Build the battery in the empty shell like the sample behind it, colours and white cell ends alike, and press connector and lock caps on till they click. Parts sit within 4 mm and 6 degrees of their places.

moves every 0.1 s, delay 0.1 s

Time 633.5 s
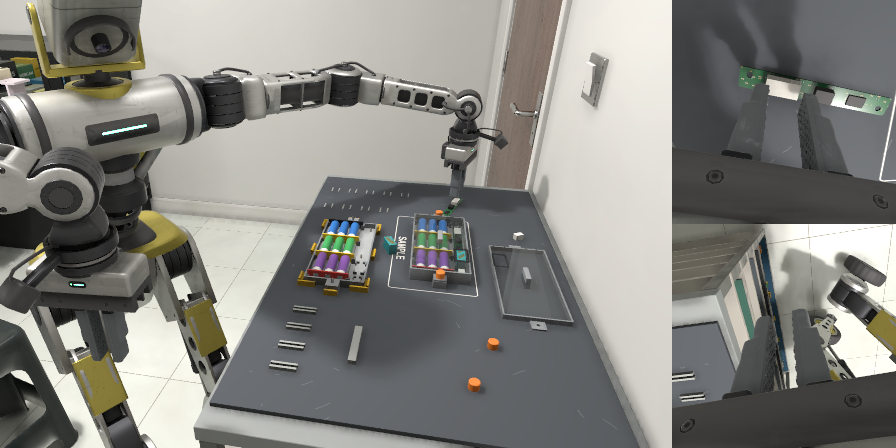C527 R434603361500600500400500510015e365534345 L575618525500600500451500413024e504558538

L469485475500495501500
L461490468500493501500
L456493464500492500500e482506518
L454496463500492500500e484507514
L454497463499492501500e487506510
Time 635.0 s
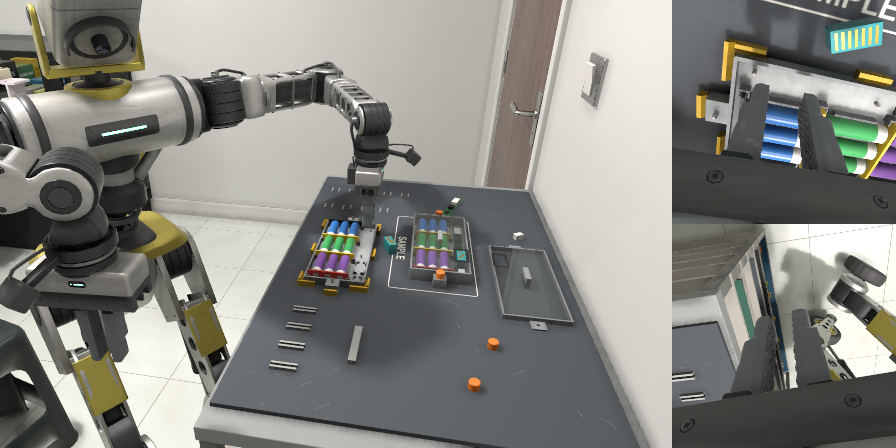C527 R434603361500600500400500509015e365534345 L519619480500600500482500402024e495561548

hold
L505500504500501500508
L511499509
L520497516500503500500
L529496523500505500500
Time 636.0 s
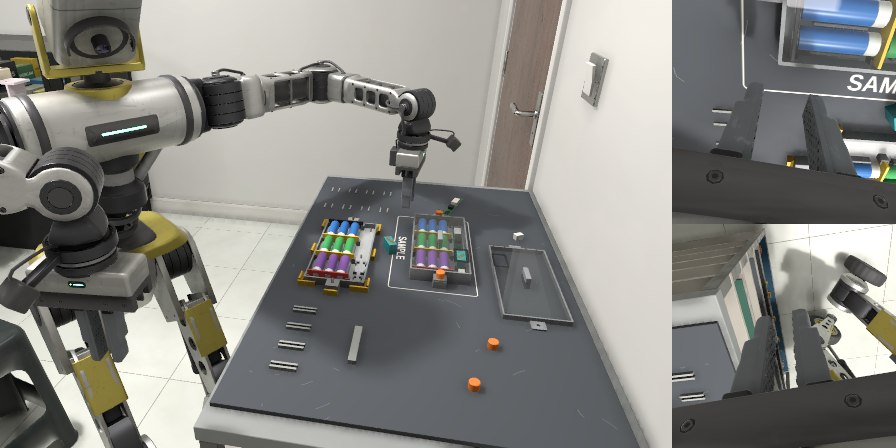C527 R434603361500600500400500510015e365534345 L547615502499600499466499406032e493560550

L547494536500508499500
L546493536501508500500
L545494535501508500500
L540499531500507499500
L533504525500506499500e518495478
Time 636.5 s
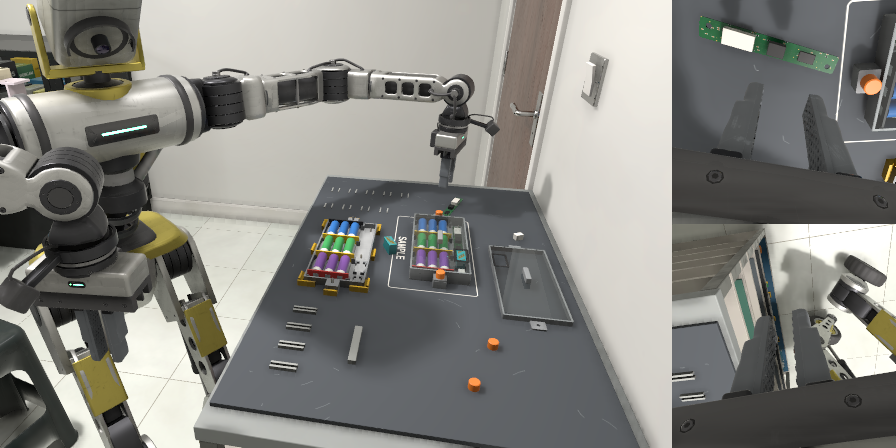C527 R434603361500600500400500510015e365534345 L571612522499600499453499412032e502559541

Re501499500 L521508516501504499500e513495483
L511510507
hold
L501502500
hold
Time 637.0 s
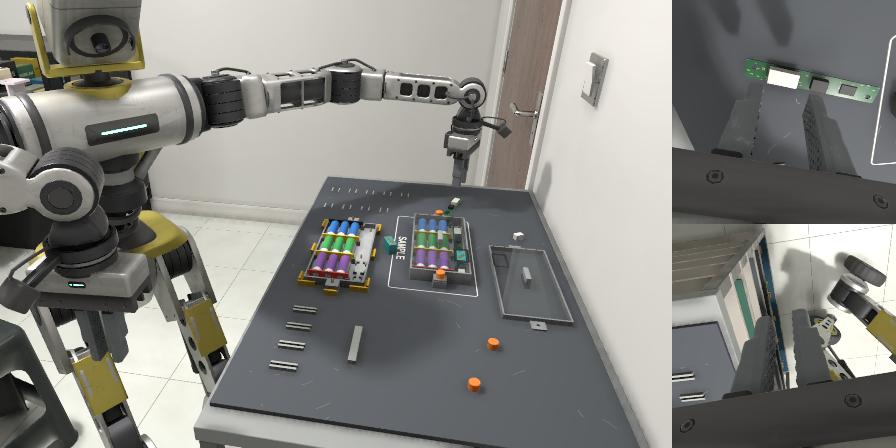C527 R434603361500600500400500509015e365534345 L577615526500600500450500414032e505557536

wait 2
L500500500
L500503500
L499508500
L499515500
L499521501
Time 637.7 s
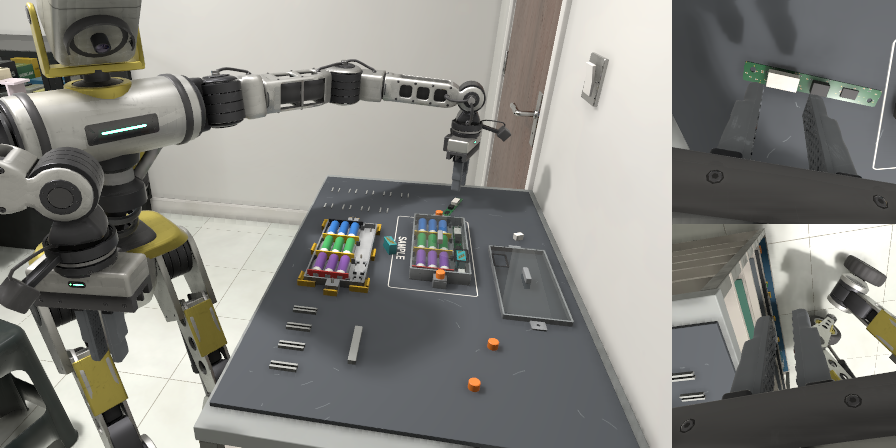C527 R434603361500600500400500510015e365534345 L576619526500600500450500413032e505558536

L499522501
L500517501
L500510500
hold
hold
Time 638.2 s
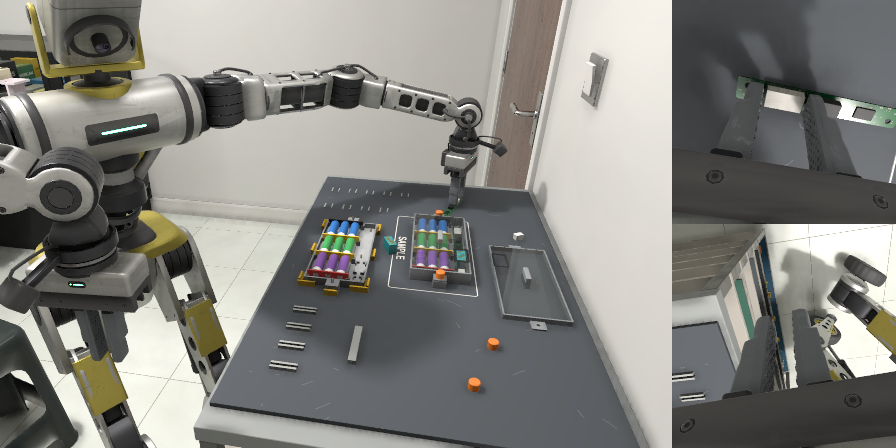C527 R434603361500600500400500510015e365534345 L576627526500600500450500413032e506559535

hold
L500500500500500500492
hold
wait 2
L500497500500500500495
L500491500
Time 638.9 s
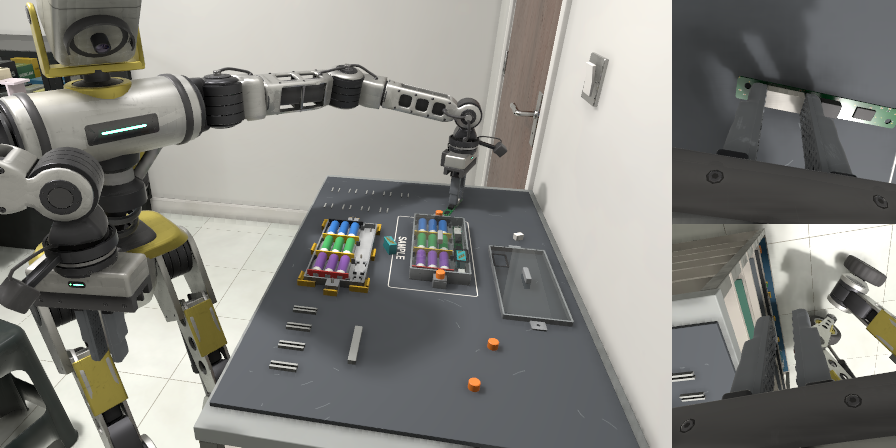C527 R434603361500600500400500510015e365534345 L576626527500600500450500413027e506559535

L499483498
L495475495500499500500
L486474489500497500500
L474481480500496500500
L465488472500494500500
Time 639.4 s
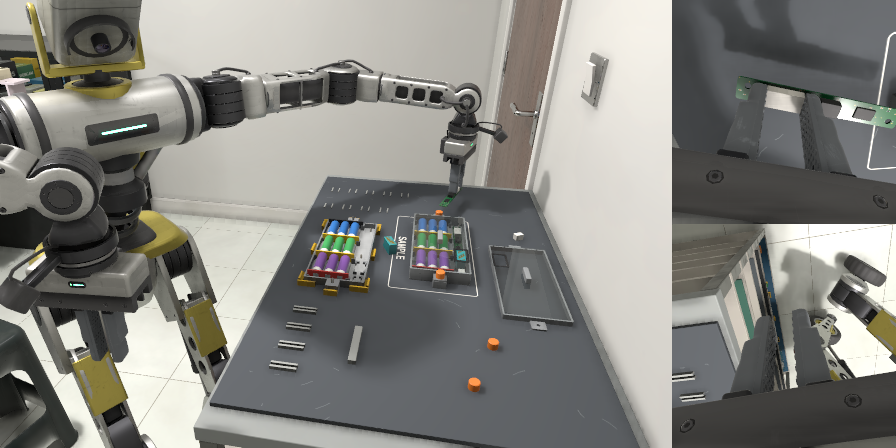C527 R434603361500600500400500510015e365534345 L572616523500600500452500412027e501558542

L459492467500493500500
L455495464500492501500e484506515
L453497463500492501500e487506511
L453499463499492501500e490504508
L454500462499492501500e494503504
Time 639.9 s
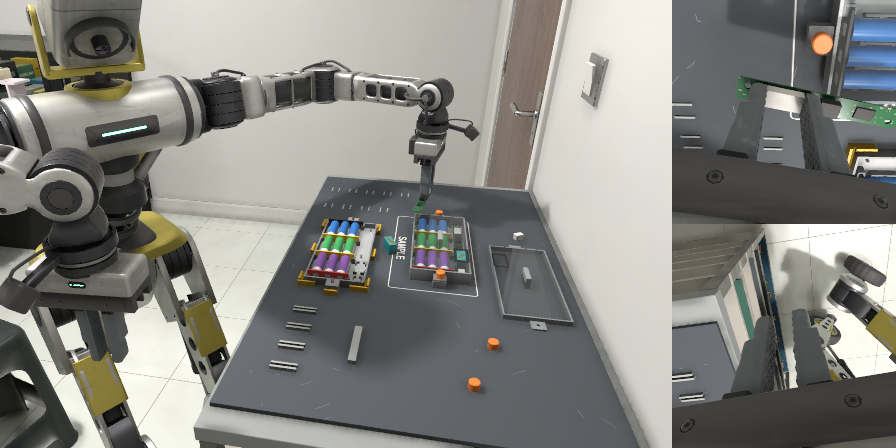C527 R434603361500600500400500510015e365534345 L548612504501600501465501406027e492561551

L454502462500492501500
L454503463500492501500
L457506466499493501500
L463510471499494501500
L474513479500495501500
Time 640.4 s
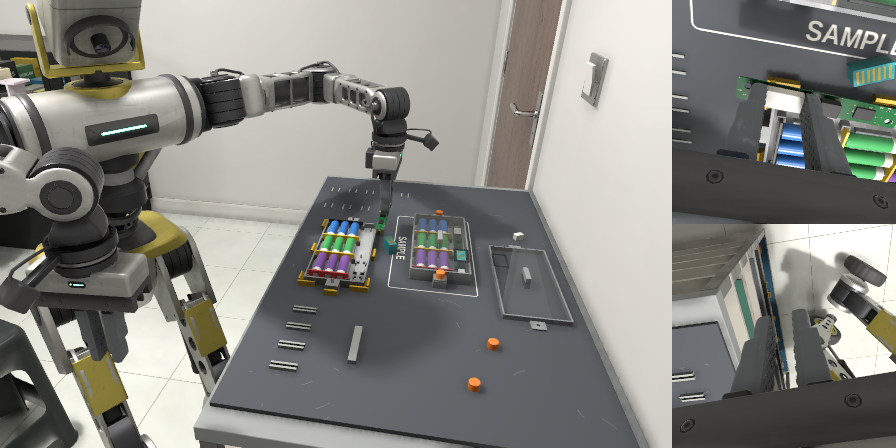C527 R434603361500600500400500510015e365534345 L524614485501600500478501402027e493561550

L486513488
L494509495
L498504499
hold
hold
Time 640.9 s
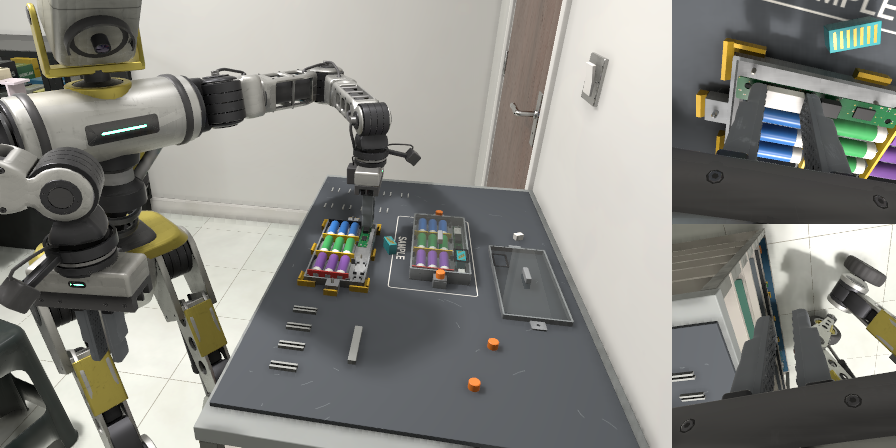C527 R434603361500600500400500509015e365534345 L519618480501600500482501402027e495560548

L501506500499500501500
L501511500499499502500
L501513500499499502500
L500513500
L500510500
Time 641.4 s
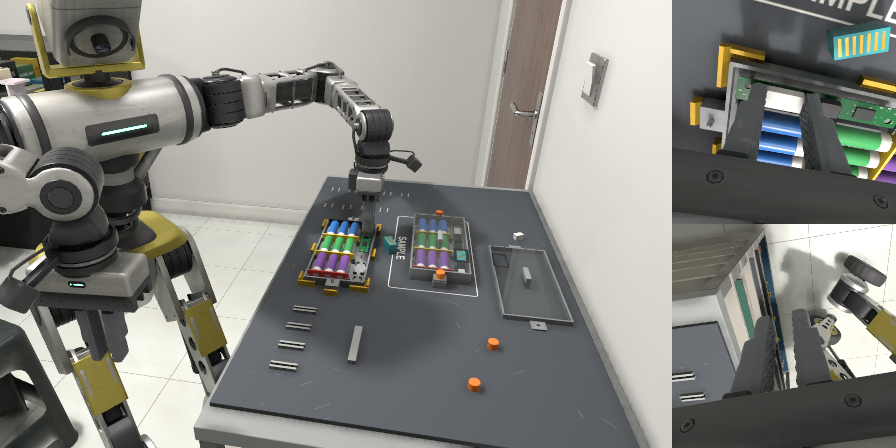C527 R434603361500600500400500510015e365534345 L519623480498600499483499402027e495560548

L500507500
L500504500
hold
hold
L500500500500500500510
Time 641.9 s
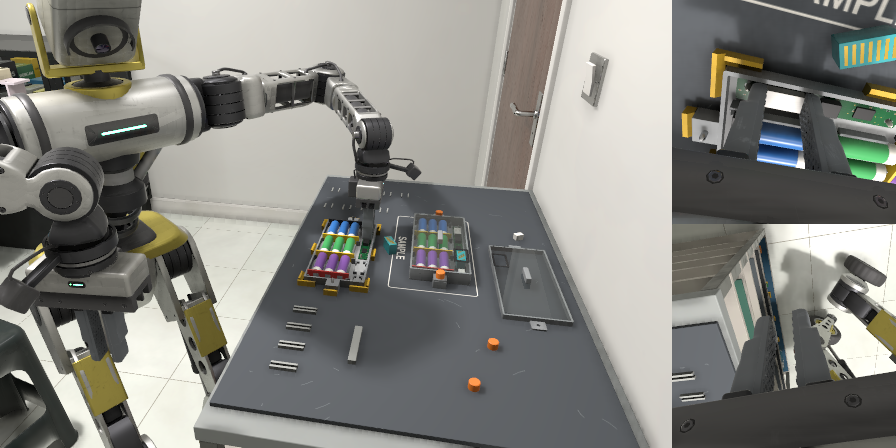C527 R434603361500600500400500510015e365534345 L519626480498600499483499402027e495560548

L500500500500500500505
hold
hold
L500499500
L500494500
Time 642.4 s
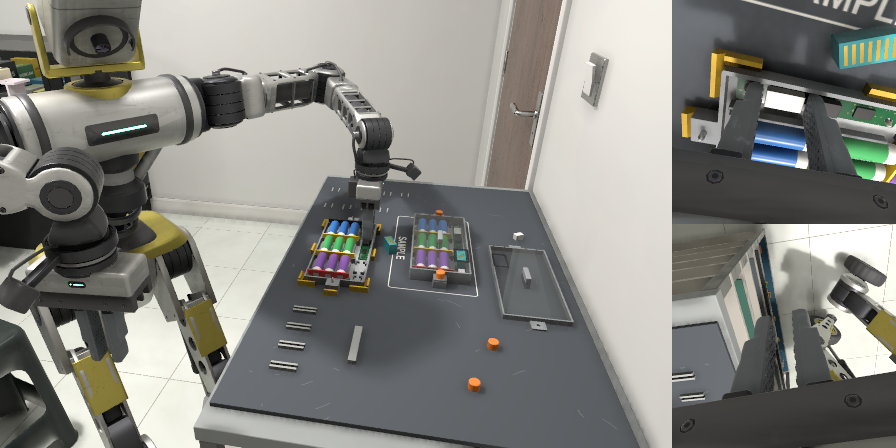C527 R434603361500600500400500510015e365534345 L519625480498600499483499402032e495560548

L501486499
L503475497500497500500
L506469493500493500500
L514473485501486500500
L520481478501479499522
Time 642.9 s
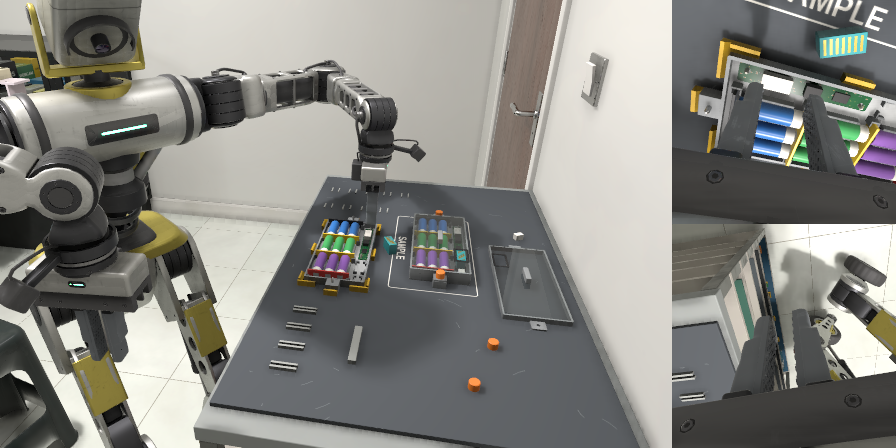C527 R434603361500600500400500510015e365534345 L522613477499600499494499400032e498559545

L521491477501477499500
L518499481500480499500
L511507488500487500500
L505511495
L501508499500499499500
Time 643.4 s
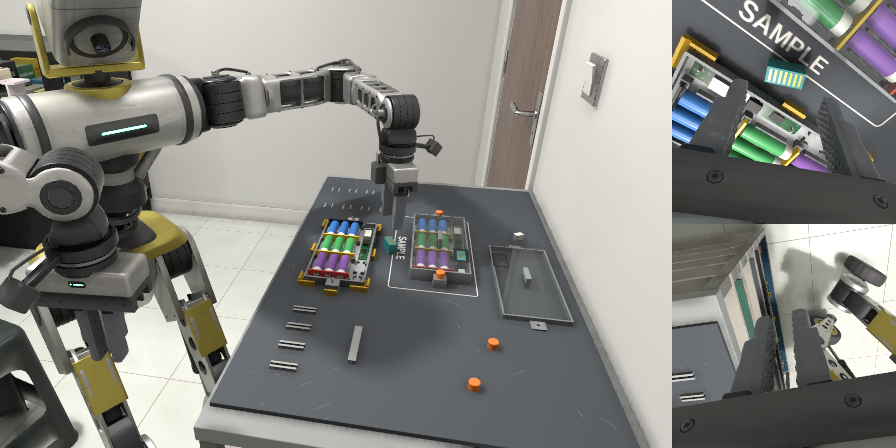C527 R434603361500600500400500509015e365534345 L530613468499600500524500403054e505557536

hold
L500500500
hold
L500501500
L499505500
L499511500500500501500
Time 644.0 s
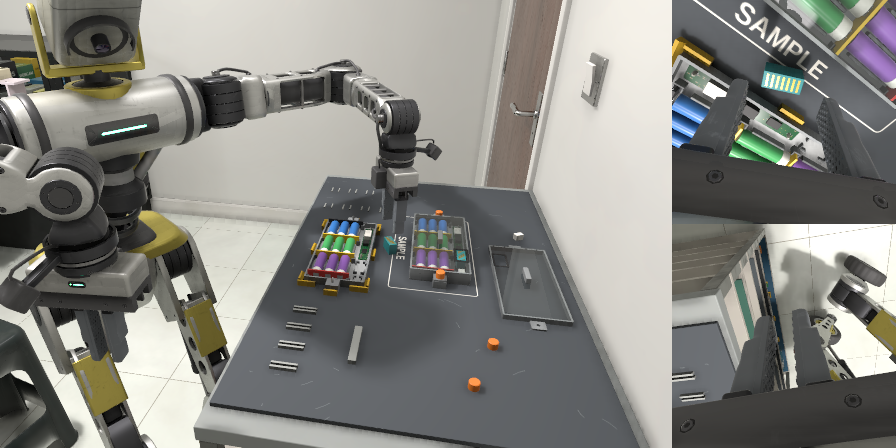C527 R434603361500600500400500510015e365534345 L530615468500600500524500403054e505558536

L499518500
L499522500500501500500
L499520500
L500514500
hold
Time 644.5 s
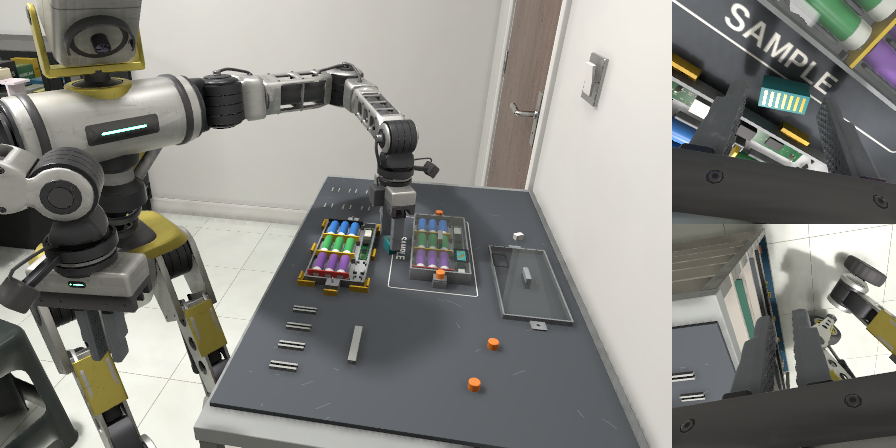C527 R434603361500600500400500510015e365534345 L529624468500600500523500403054e506559535

L500502500
hold
hold
L500500500500500500460
L500500500500500500460
L500500500500500500461
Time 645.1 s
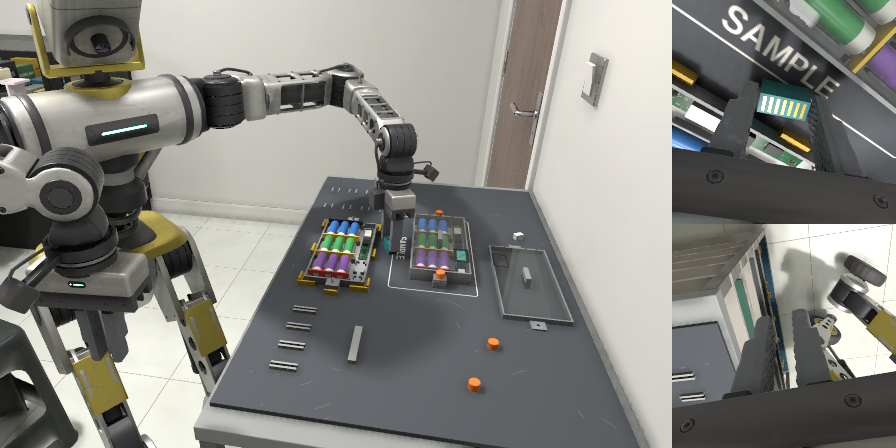C527 R434603361500600500400500510015e365534345 L530625468500600500523500403035e506559535

hold
L500498500
L500492500
L499485499
L496476495500503500500
L491471488500507500500
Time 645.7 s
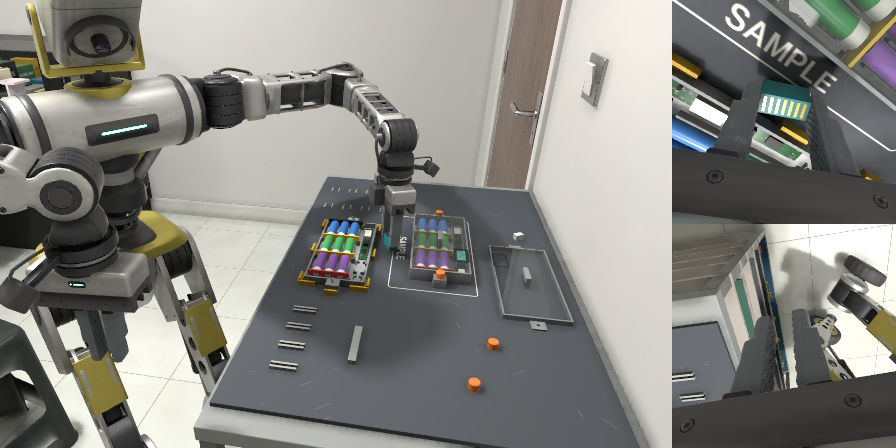C527 R434603361500600500400500510015e365534345 L529620468500600500522500403035e506558536

L480478476500514500500
L471488465500521500500
L469498463500523500500
L473505468500520501500
L483510480500512501500
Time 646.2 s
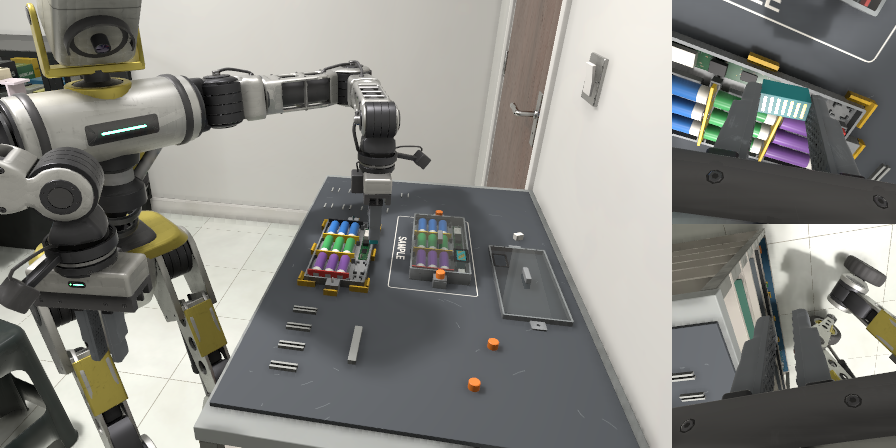C527 R434603361500600500400500510015e365534345 L516613452500600500490500401035e512557523

L492513491500505500500
L497509497
hold
hold
hold
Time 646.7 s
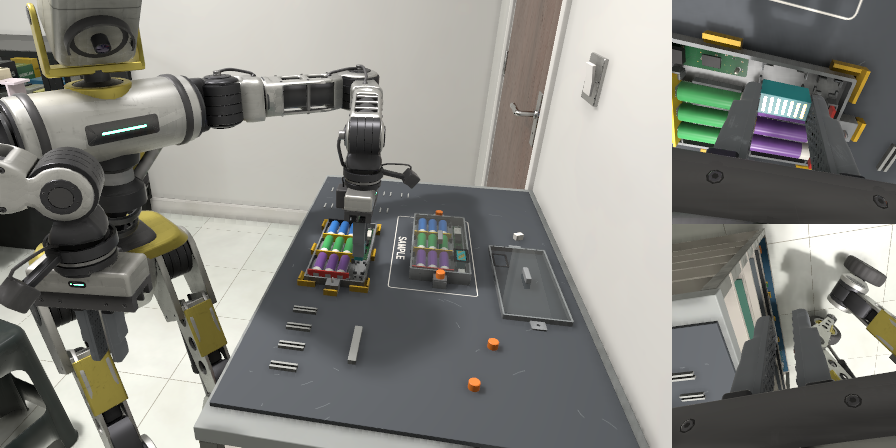C527 R434603361500600500400500509015e365534345 L513617448500600500482500402035e513558520

L501506501499500499500e499499501
L502511501e499500501
L501513501e500502501
L500512500e500503500
L500510500e500502500
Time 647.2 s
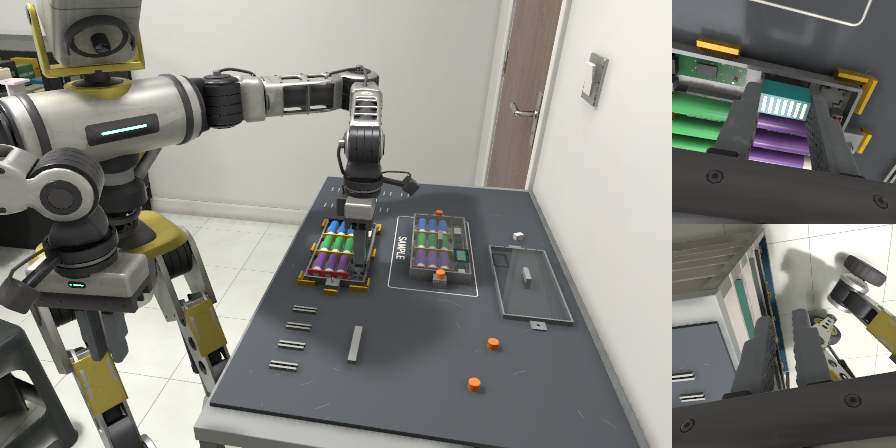C527 R434603361500600500400500510015e365534345 L513622449501600499482500402035e513558521

L500508500
L500504500
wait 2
L500505500
L500509500
L500512500
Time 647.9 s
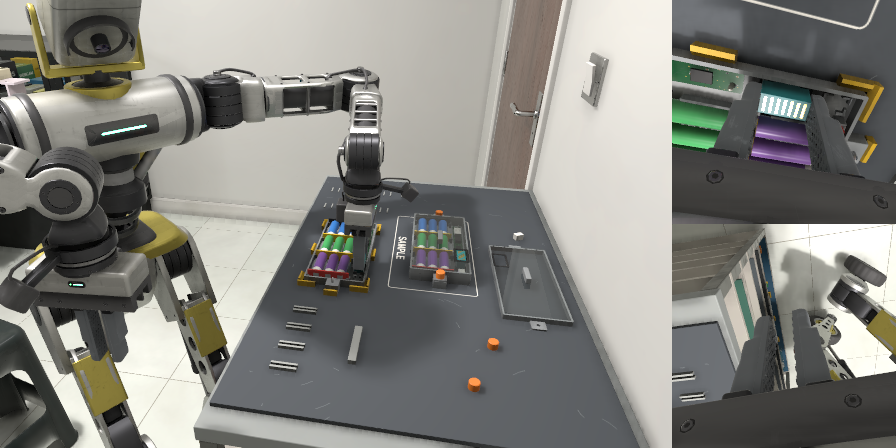C527 R434603361500600500400500510015e365534345 L513624449501600499482500402035e513559520

L500515500
L500515501
hold
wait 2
L500512500
L500508500
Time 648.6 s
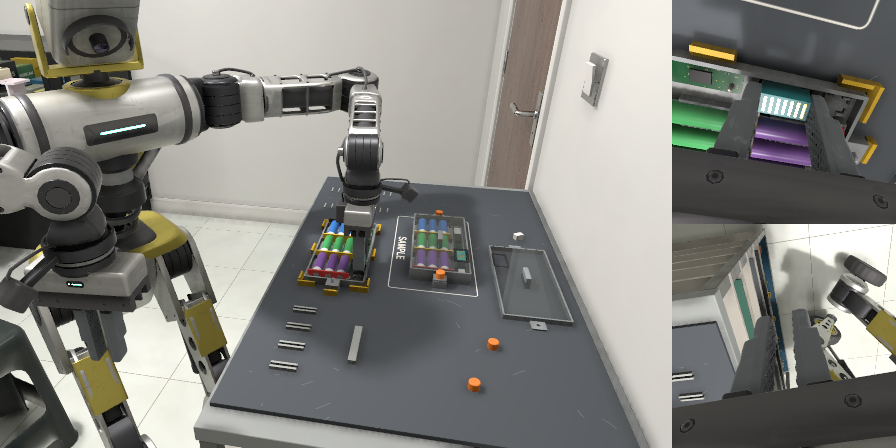C527 R434603361500600500400500510015e365534345 L513624449501600499482500402035e514559520

L500504500
L500501500
L500500500
L500500500500500499510
L500500500500500499508
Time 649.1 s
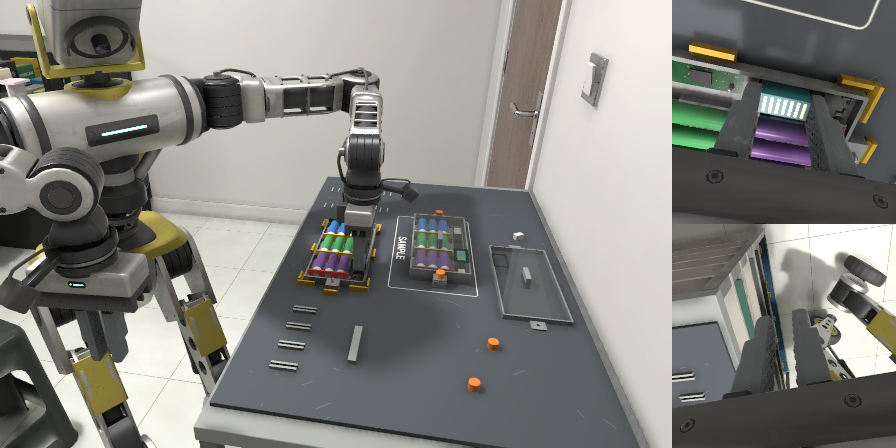C527 R434603361500600500400500510015e365534345 L513624449500600500482500402035e513559520

hold
hold
L501499500
L500495500
L500489500
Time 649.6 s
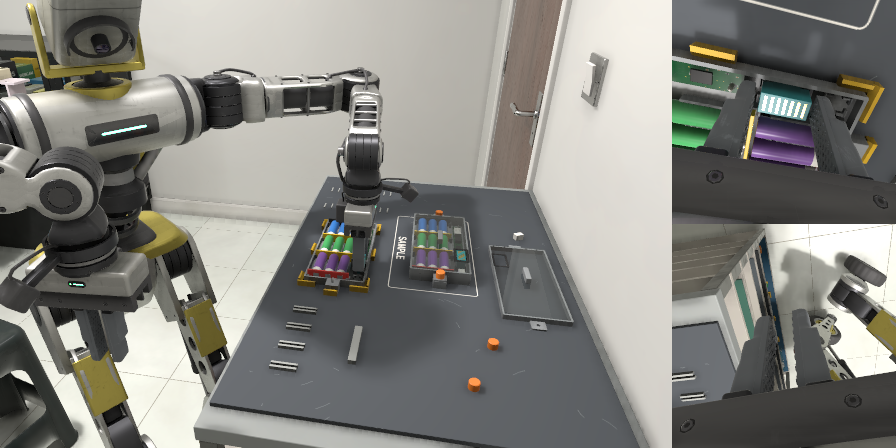C527 R434603361500600500400500510015e365534345 L513623449501600500482500402043e513559520

L500480500
L500474500
L500477500
L500486500
L500493500
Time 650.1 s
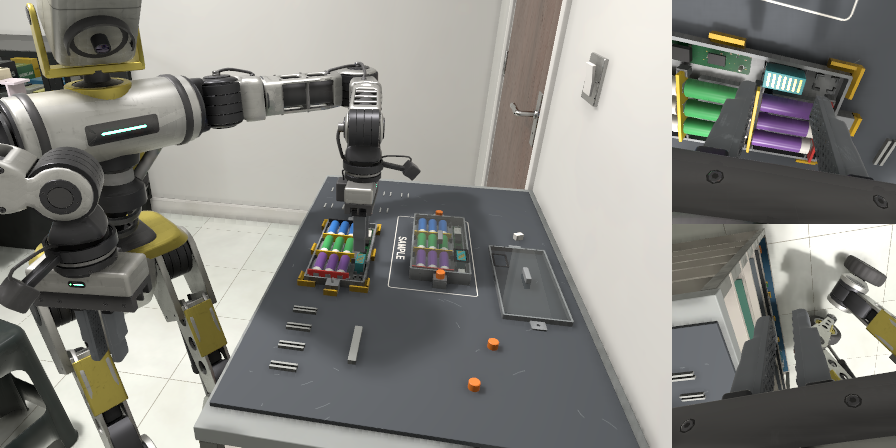C527 R434603361500600500400500510015e365534345 L513612449501600500482500402043e513556521

hold
hold
hold
B500500498
B500500491
B500500482
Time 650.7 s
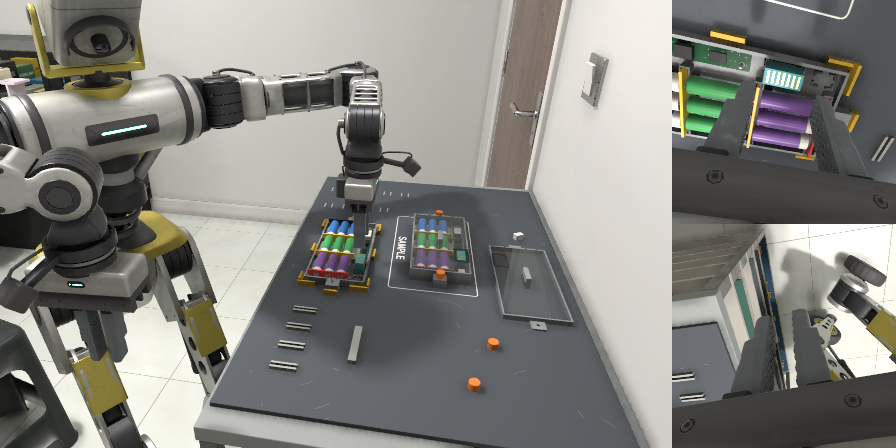C527 R433603361500600500401500511015e364534345 L513612447501600500481500402043e514556520

B500500472
B500500463
R499500500 L500500499 B500500454
B500500447
B500500440
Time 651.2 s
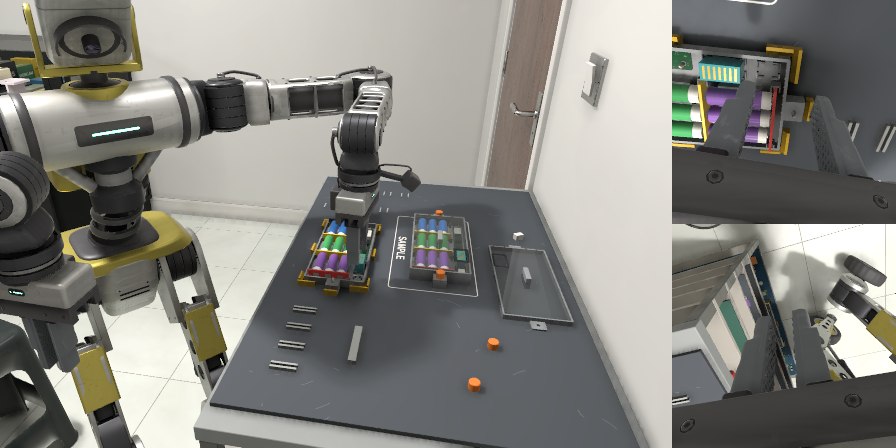C527 R417603356500600500403500526015e346534352 L509612429501600500466500406043e521556501

B500500434
B500500429
R499500500 L499500500 B500500425
B500500423
B500500421
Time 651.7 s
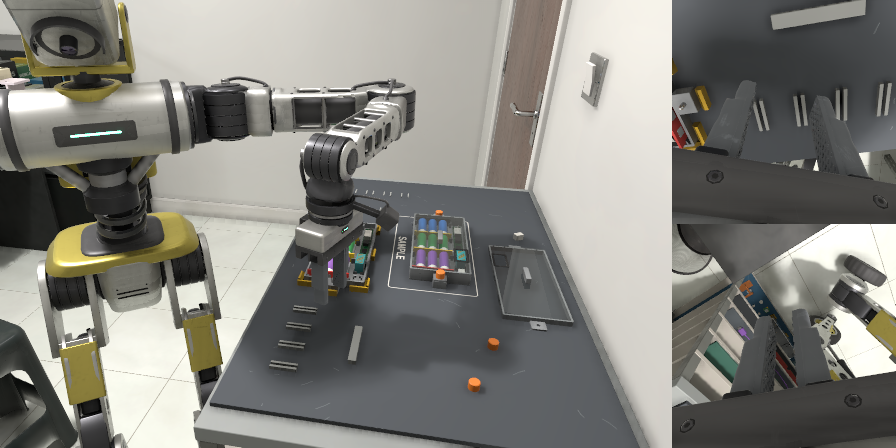C527 R386603354500600500414500551015e317534369 L495612400501600499442500419043e526556465

B500500421
B500500422
B500500424
B500500427
B500500432
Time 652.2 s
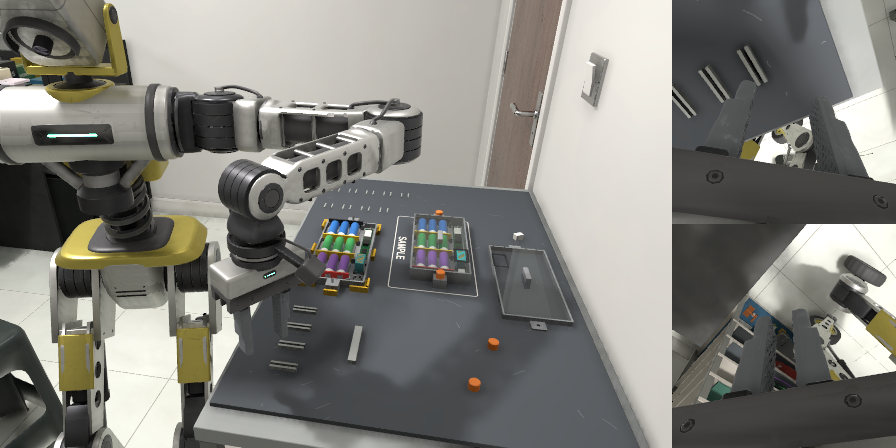C527 R355603362500600500433500574015e293534397 L472612373501600499420500440043e521556426

B500500437
B500500444
B500500451
B500500459
R501500499 L501500500 B500500468
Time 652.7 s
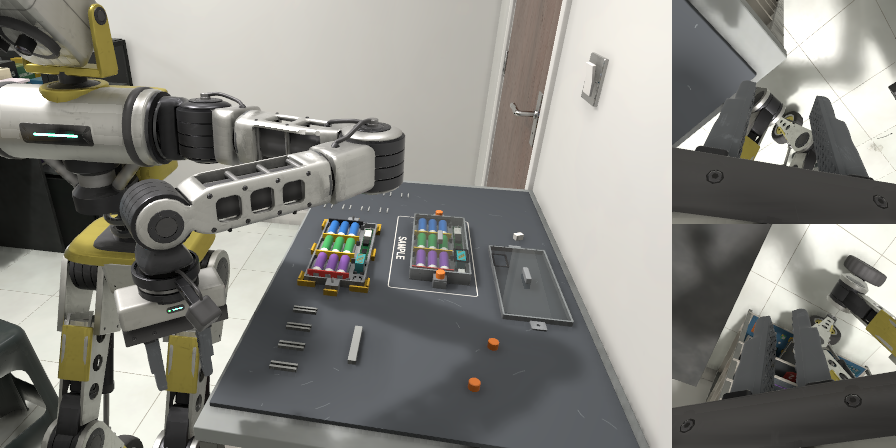C527 R335603372500600500450500586015e281534419 L452612359500600499410500457043e511556401

B500500477
B500500487
L501500500 B498500495
B489500500
R501500500 B475500501
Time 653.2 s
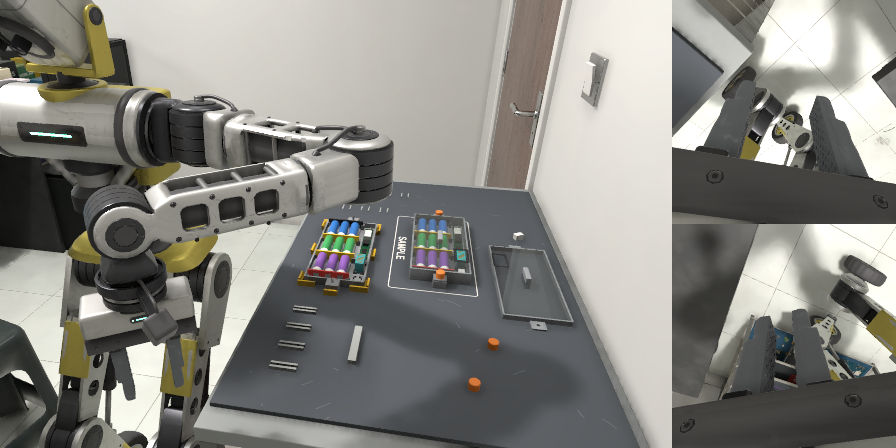C527 R331603376500600500454500589015e280534426 L448612358500600499408500461043e508556398

B461500500
B450500500
B445500500
L500500501 B444500500
B448500499
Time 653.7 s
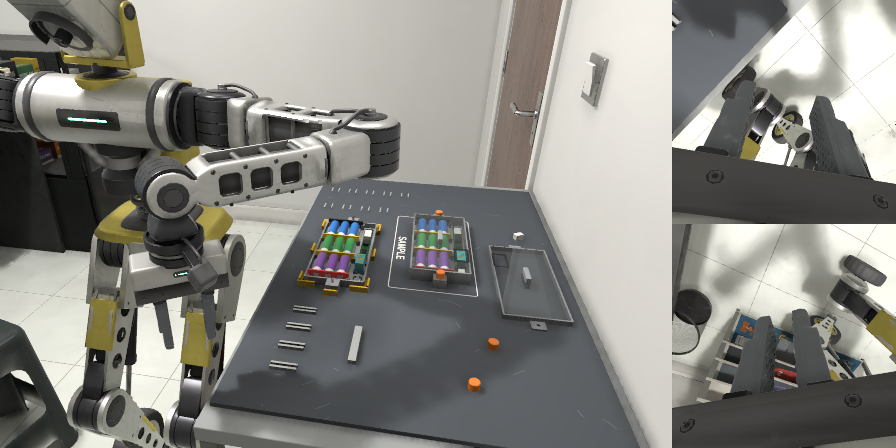C527 R337603403500600500453500589015e286534452 L454612385500600499408500461043e514556424

B457500500
B470500500
B485500500
B497500503
B502500513
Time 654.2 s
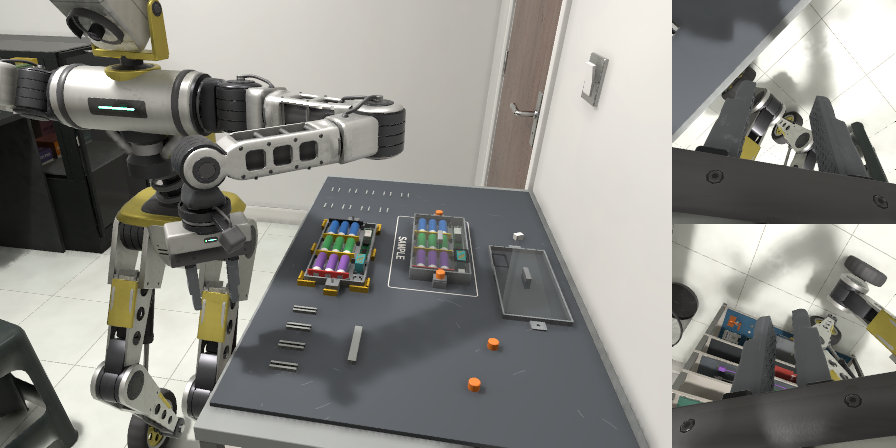C527 R340603417500600500453500588015e289534465 L457612399500600499408500461043e517556439

B501500526
L501500501 B500500539
B499500551
R501500499 L501500500 B499500560
B500500566
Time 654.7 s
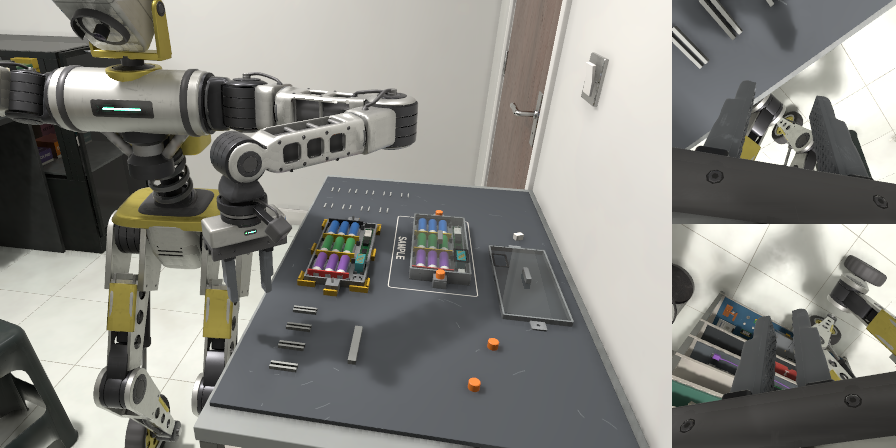C527 R355603407500600500440500580015e297534447 L473612408501600499415500447043e526556458

B500500571
B500500574
B500500574
B500500572
B500500567
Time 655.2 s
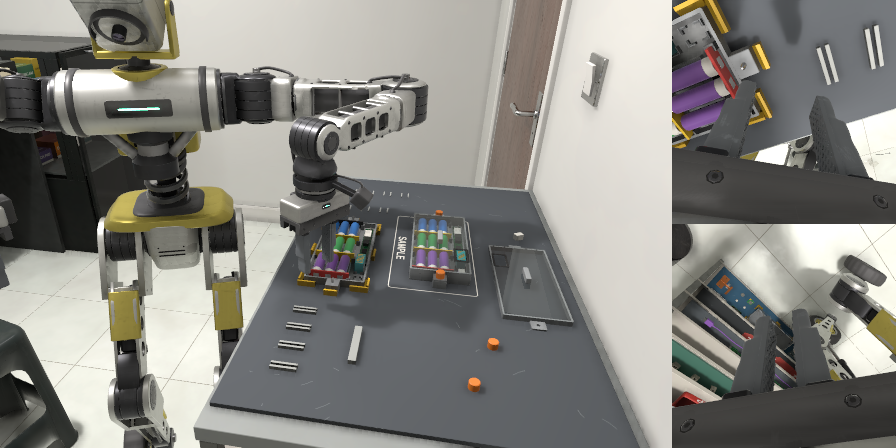C527 R384603397500600500420500560015e317534419 L497612431501600499433500425043e535556493

B500500560
B500500551
B500500541
B500500529
R499500500 B500500516
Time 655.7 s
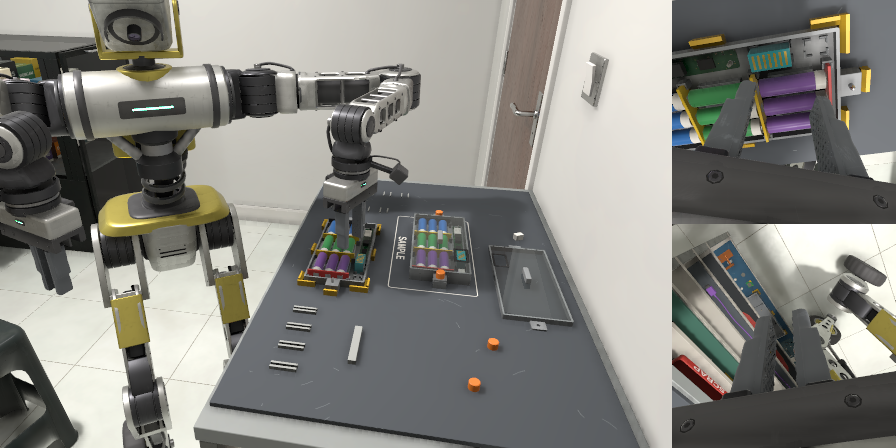C527 R404603395500600500410500544015e334534405 L509612449501600499448500415043e535556517

R498500500 L499500499
hold
hold
hold
hold
L506500502500501500491
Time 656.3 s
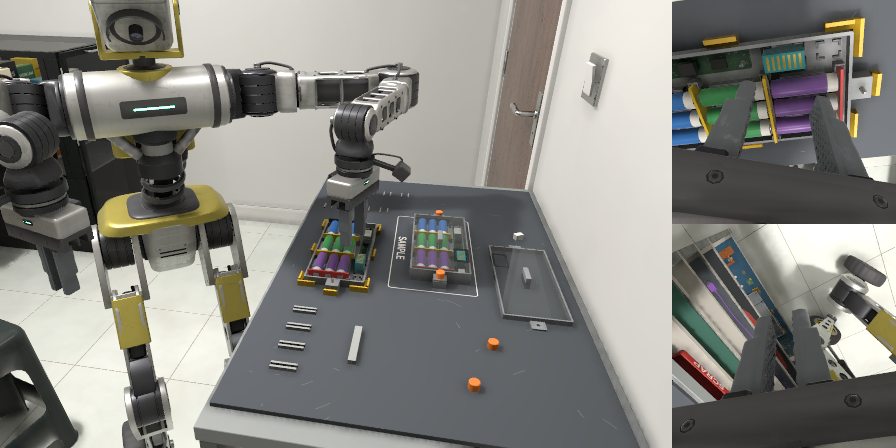C527 R405603395500600500410500544015e334534404 L509612450501600499449500414043e535556518

L515500506499503499500
L529499511499507498500
L540499516498510497500
L550499520497511497500
L557498522497513497500
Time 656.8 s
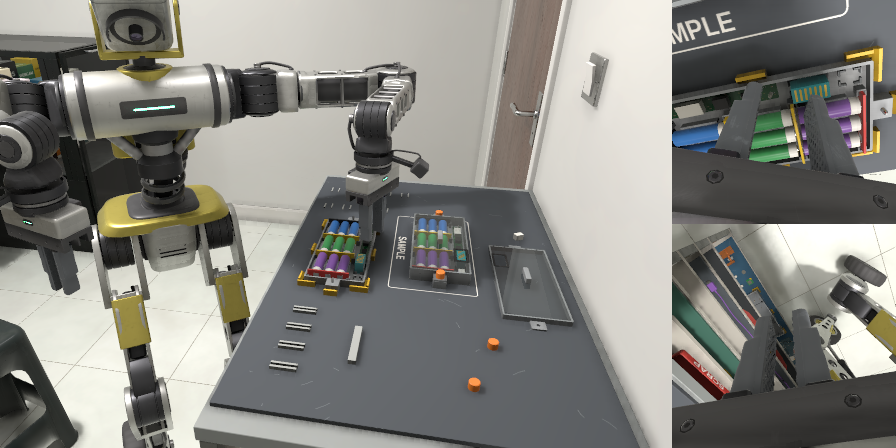C527 R405603395500600500410500544015e335534404 L524611456504600497439500421034e533558531

L560498523497514496500
L559499523497514496500
L559499523497514496500
L559498523497514497500
L559498523496514497500
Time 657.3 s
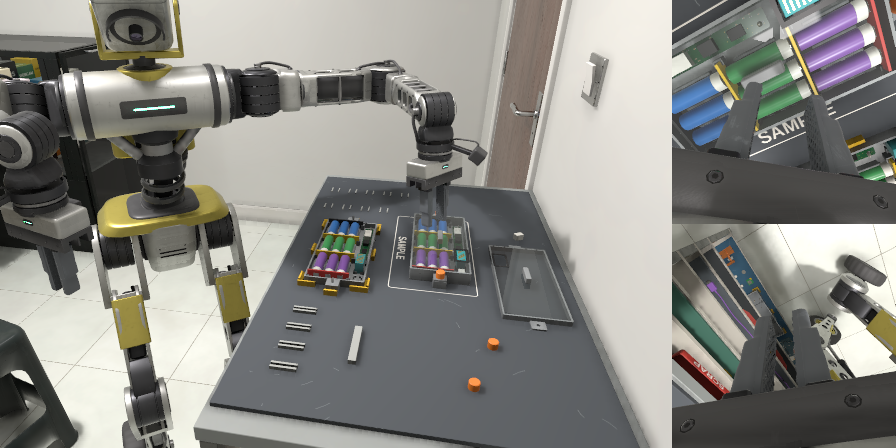C527 R405603395500600500410500544015e334534404 L557611468508599489421500439034e530559543

L559499522496514497500
L559499522496514497500
L557499521496514497500
L551502519496512497500
L543506516496510498500
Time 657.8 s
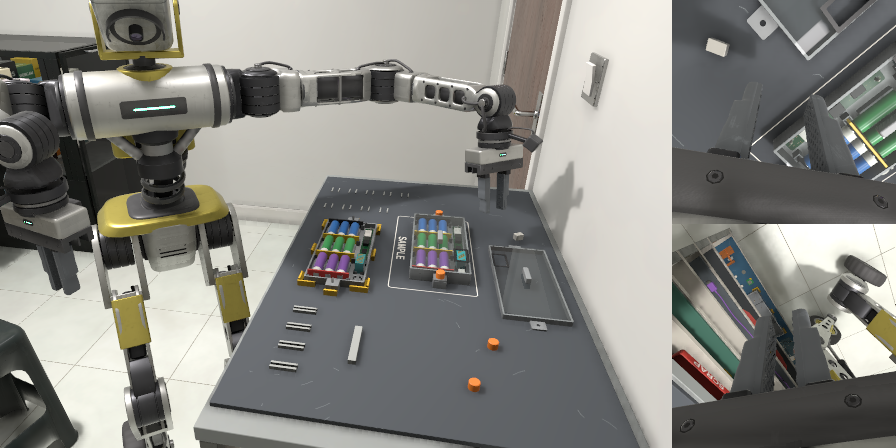C527 R405603395500600500410500544015e335534404 L589610481508598479408499461034e531559539

L528510509498507499500
L513511503499504499500
L504507500
hold
L500501499
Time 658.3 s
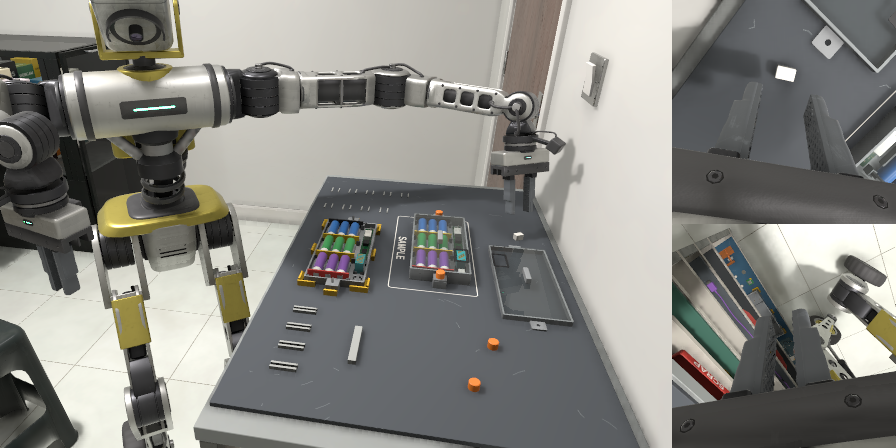C527 R405603395500600500410500544015e335534404 L599614485507597475405500469034e533559534

hold
L500501499
L500505497
L501511494
L502518491
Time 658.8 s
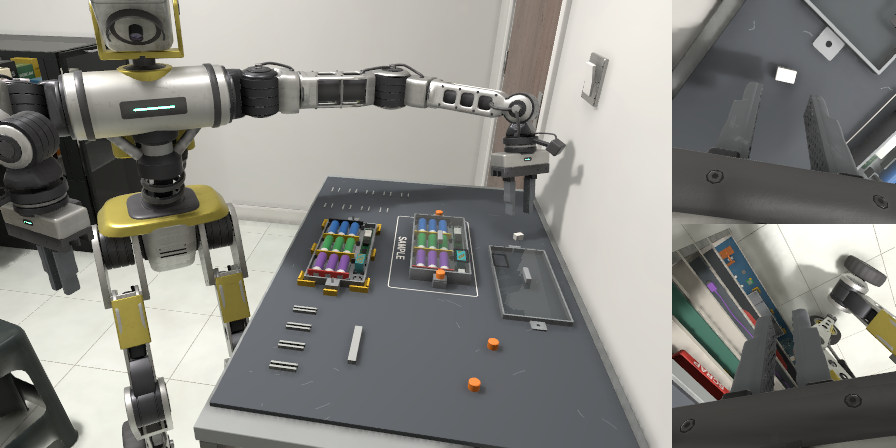C527 R405603395500600500410500544015e335534404 L599616484508597475405500469034e533560533

L502522490
L502519492
L501514496500500499500
L500507498
L500502499
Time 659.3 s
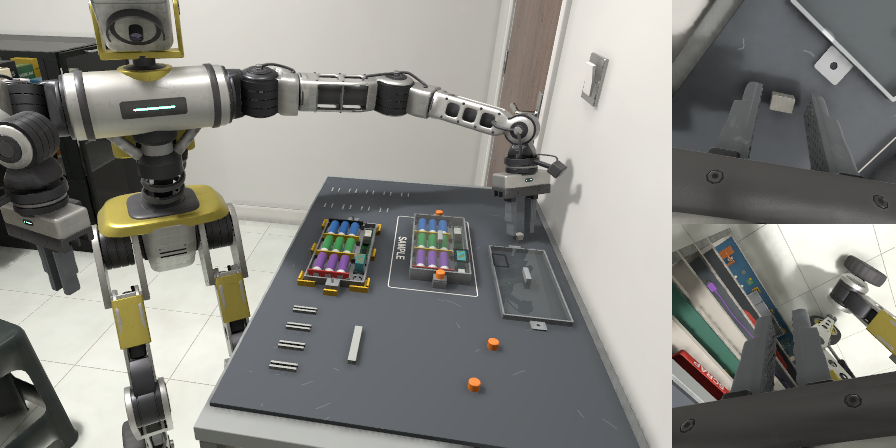C527 R405603395500600500410500544015e335534404 L600625480508597476405500469034e534562529

hold
hold
L500500501500500500480
hold
hold
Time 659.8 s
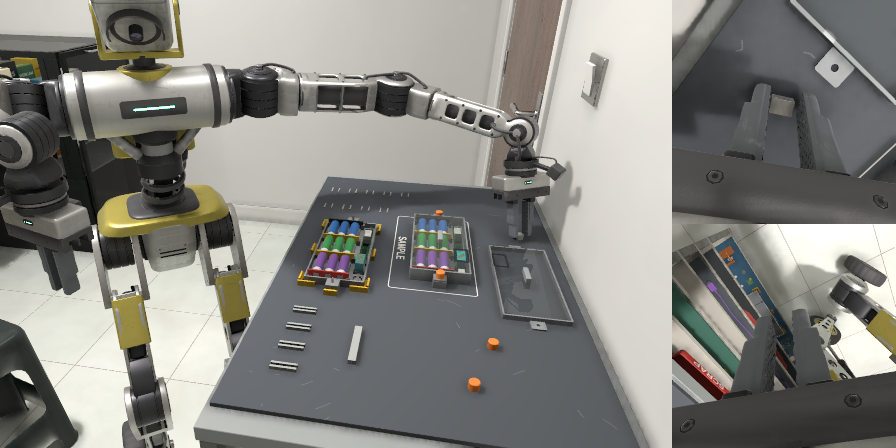C527 R405603395500600500410500544015e335534404 L600625480508597476405500469017e534562529

hold
L500499500
L500493500500500500495
L499485499
L494476496500498500500
L486472493500495501500
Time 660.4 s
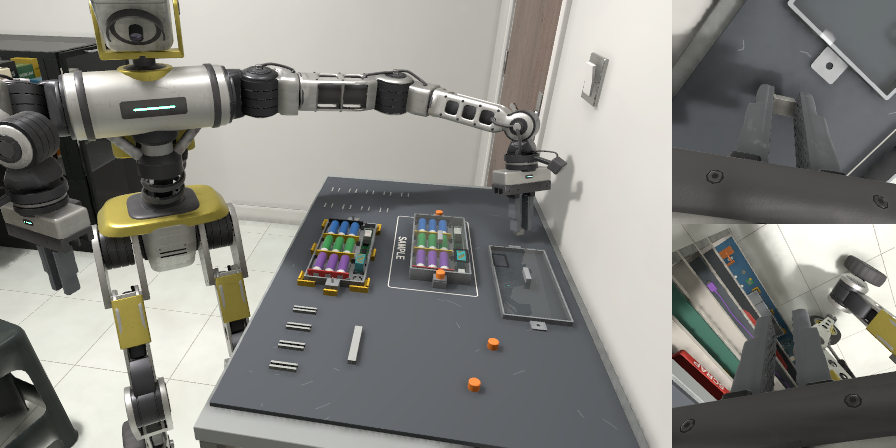C527 R405603395500600500410500544015e335534404 L599619479509597476405500468017e533561531

L471478486500490501500
L457487479500485501500
L448492475499482502500
L444494472499480502500
L443495472499479502500
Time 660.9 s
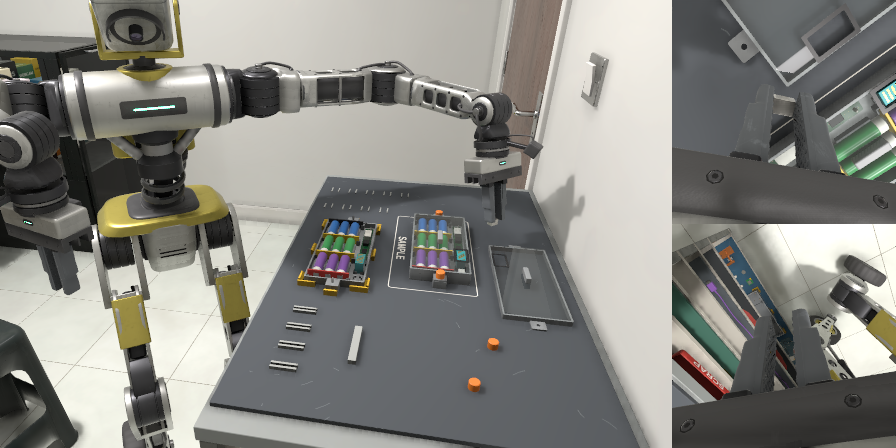C527 R405603395500600500410500544015e335534404 L576611468514597478418499443017e530559541

L443496472499479502500
L442498472498480502500
L442500472498480502500
L442501472498479502500
L443502472499479502500e509500467
